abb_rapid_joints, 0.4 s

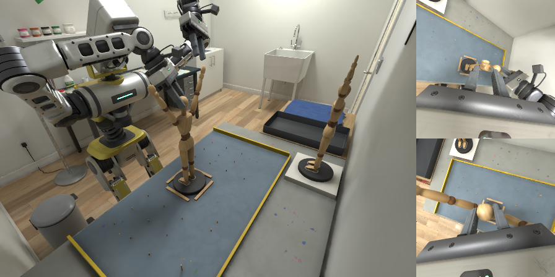R joints 135 24 -99 98 -69 72 45, 440 -3 380, 44 25 -86, 50 -87 0, 33. L joints 141 47 -88 96 -61 84 67, 410 135 500, 50 -41 -77, 0 -88 47, 29. Torso joints 395. Base. Camera 867 -454 643, -49 68 -55, 82 58 -2
T_ROB_R: MoveAbsJ [134.9,23.8,-99.0,98.1,-69.3,72.4,45.4], vmax, fine, tool0;
T_ROB_R: g_MoveTo 33.5;
T_ROB_L: MoveAbsJ [140.5,46.8,-87.8,96.4,-61.3,84.5,67.3], vmax, fine, tool0;
T_ROB_L: g_MoveTo 28.9;
Set_torso [394.8];
Set_base [0.0,0.0,0.0];

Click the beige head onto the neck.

T_ROB_R: MoveAbsJ [135.1,23.5,-100.7,98.6,-69.0,70.9,45.3], vmax, fine, tool0;
T_ROB_R: g_MoveTo 23.5;
T_ROB_L: MoveAbsJ [140.5,46.6,-87.8,95.9,-61.3,84.6,66.9], vmax, fine, tool0;
Set_torso [393.6];
Set_base [0.2,0.0,0.0];
